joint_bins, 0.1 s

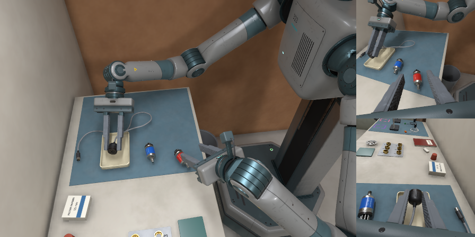R joints 51 -1 -28 63 -116 77 -52, 754 125 66, 12 79 -60, 99 -15 0, 31. L joints 10 45 1 130 85 -78 154, 496 224 123, 34 -73 -59, -91 -42 0, 56. Torso joints 670. Camera 600 695 792, -8 -68 -73, -99 13 -1

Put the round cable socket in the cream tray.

125 127 129 124 127 125 123 42 128 128 128 128 128 128 128 112 128
